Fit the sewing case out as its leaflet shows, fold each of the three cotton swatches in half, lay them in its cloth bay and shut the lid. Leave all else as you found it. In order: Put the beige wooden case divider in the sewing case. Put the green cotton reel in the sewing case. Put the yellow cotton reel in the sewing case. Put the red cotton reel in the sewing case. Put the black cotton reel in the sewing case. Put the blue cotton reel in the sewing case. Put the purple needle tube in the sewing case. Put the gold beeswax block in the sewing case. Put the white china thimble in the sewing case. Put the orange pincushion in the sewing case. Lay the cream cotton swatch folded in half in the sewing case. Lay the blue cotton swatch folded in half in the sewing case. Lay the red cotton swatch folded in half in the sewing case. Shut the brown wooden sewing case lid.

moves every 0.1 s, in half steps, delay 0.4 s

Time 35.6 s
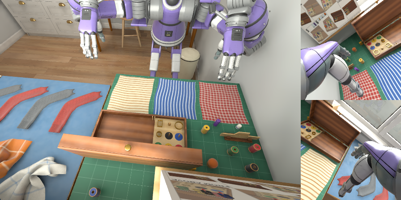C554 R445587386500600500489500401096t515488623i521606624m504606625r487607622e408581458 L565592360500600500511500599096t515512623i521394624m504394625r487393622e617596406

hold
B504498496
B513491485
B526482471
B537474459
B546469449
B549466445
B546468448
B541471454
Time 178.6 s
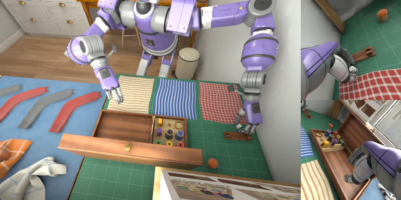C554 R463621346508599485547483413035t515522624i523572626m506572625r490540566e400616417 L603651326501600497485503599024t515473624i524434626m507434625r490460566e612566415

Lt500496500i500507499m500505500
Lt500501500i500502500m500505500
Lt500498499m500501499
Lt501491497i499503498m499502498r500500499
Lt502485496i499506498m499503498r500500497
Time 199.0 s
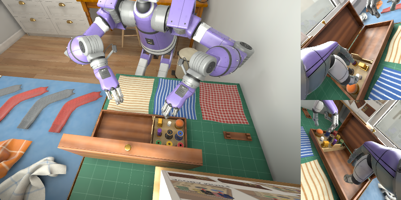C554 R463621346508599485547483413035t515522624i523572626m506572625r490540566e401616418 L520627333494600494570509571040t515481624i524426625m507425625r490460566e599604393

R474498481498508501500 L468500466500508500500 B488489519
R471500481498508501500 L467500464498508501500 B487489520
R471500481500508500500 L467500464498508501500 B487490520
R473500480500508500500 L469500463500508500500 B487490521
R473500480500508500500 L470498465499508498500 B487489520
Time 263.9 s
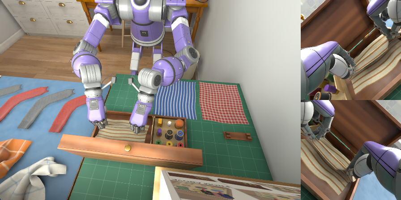C554 R449640323501600492511492401000t513538625i518544623m506549625r490543556e413613416 L485640319497600492533508594000t518457622i524444625m506448623r489457556e543612400

R496472476487500499500 L499470477486500504500
R496470476487500499500 L499470477488500503500
R496470476486500500500 L498468478488500503500
R496472476484500498500 L498468478486500504500
R496472476484500498500 L499468477484500505500
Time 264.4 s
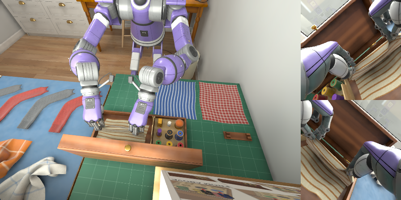C554 R449632317502598481511481402000t513538625i518544623m506549625r490543556e414611415 L485632313493598482533519592000t518457622i524444625m506448623r489457556e543610399

R496476476484500498500 L499472477485500507500
R496482472483500499500 L497478473487500506500
R495490467484500498500 L498486471486500504500
R494500466487500499500 L497496466488500503500e489492498
R495510467488500500500 L496508464491500504500e484492498
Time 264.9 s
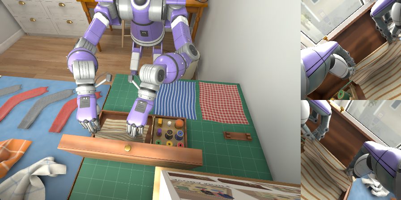C554 R448625310504595468511468406000t513538625i518544623m506549625r490543556e415609414 L484624306489595470532532589000t518457622i524444625m506448623r489457556e542608399

R498524478493500500500 L498518471492500503500e484498498
R498530494 L498526482
R500524512506500501500 L499524503502500499500
R501514528513500501500 L501518521508498497500
R504510536518500502500 L506512532512498497500
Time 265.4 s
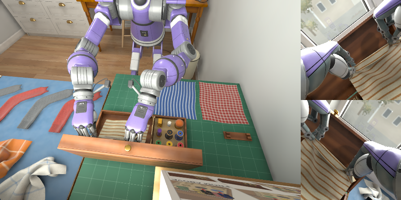C554 R447625302505591459511458410000t513538625i518544623m506549625r490543556e418609413 L483623298486591461531541586000t518457622i524444625m506448623r489457556e538606398

R504512536520500501500e487494501 L504510536514500496500
R505514533520500501500 L505514533516500495500
R505516533520500501500 L505518533517500494500
R505518533518500502500 L503520531519500492500
R503516531517500504500 L502520529517502494500
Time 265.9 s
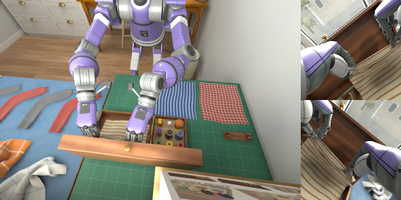C554 R448630309504595469511469406000t513538625i518544623m506549625r490543556e416611414 L483628303488594468531534589000t518457622i524444625m506448623r489457556e540609399

R503518531514500503500 L502522529516502495500
R503518531513500501500 L505522530514500496500
R505518533512500500500 L505522530514500496500
R503516534510500501500 L503522531514500496500
R502520532510500501500 L502524529513500494500
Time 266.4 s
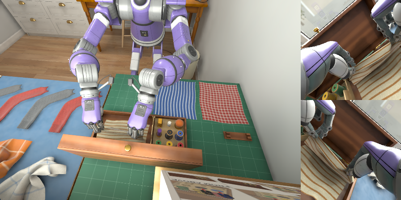C554 R449635318502599483512483402000t513538625i518544623m506549625r490543556e414611415 L484634312494598482533519592000t518457622i524444625m506448623r489457556e542610399

R504522528511500502500 L503524527511500495500
R504524524513500501500 L502524522512500497500
R503524519511500502500 L503524519512500497500
R499520513508500502500 L500520514508500497500
R498514508507500500500 L499516510505500497500
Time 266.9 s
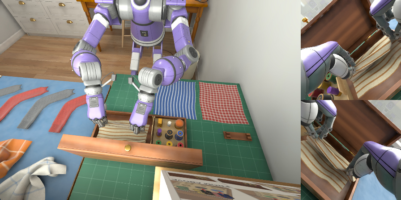C554 R450640326501600493512493401000t513538625i518544623m506549625r490543556e411615417 L485640320498600493533507594000t518457622i524444625m506448623r489457556e543612400

R500508504 L500508504
hold
hold
hold
hold
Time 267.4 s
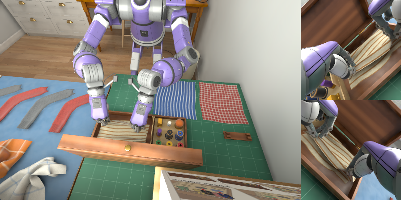C554 R450644330500600500512500401000t513538625i518544623m506549625r490543556e412616417 L486644324500600500533500594000t518457622i524444625m506448623r489457556e543614401

hold
R498488489496500500500 L499488491497500502500
R496476476493500500500 L498474482492500503500
R494464466487500499500 L499460472487500506500
R494458458482500498500 L499454465483500506500e503480493
R494452454479500497500 L497450459478500507500
R494450454477500498500 L497450459477500508500
R492450455475500497500 L496450460475500509500
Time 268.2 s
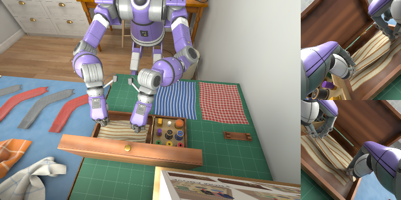C554 R450641327500600496512496401000t513538625i518544623m506549625r490543556e413614416 L485641321499600496533504594000t518457622i524444625m506448623r489457556e543612400

R494452458472500497500 L496452460475500509500
R493464457470500498500 L496468457473500510500
R495480451469500496500e503500501 L497486452473500510500
R496508453473500496500 L498512453475500509500
R496528460479502497500 L499528462480500506500
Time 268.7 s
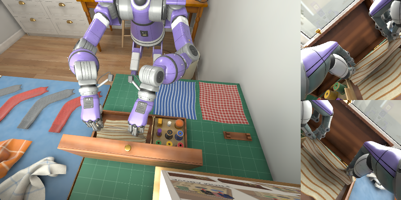C554 R448628314503597477512476404000t513538625i518544623m506549625r490543556e414610414 L484628310492597477532525591000t518457622i524444625m506448623r489457556e542608399

R497536473486502500500 L498534475488500503500
R500528486493500500500 L500528486494500502500
R501516494 L501516494497500502500
R501506497497500499500
L500500500
